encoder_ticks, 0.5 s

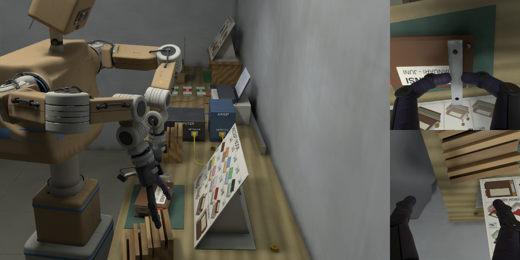R joints 106 43 -110 120 -71 -14 74, 421 -274 201, 34 1 -94, -2 100 0, 126, tips 0 -72 146, 0 72 147. L joints 94 5 -118 105 -63 -4 102, 310 105 89, -1 0 -100, -6 100 0, 13, tips 0 17 129, 0 -13 129. Torso joints 552. Base. Camera 655 -1295 859, -14 92 -37, 99 16 2
3253,2533,799,3410,1240,1883,2893,126,0,-72,146,0,72,147,3117,2108,707,3244,1336,2007,3206,13,0,17,129,0,-13,129,552,0,0,2048

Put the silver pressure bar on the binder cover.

3253,2533,799,3410,1240,1883,2893,126,0,-72,146,0,71,147,3102,2101,700,3232,1343,1996,3193,0,0,12,127,0,-4,125,552,0,0,2048
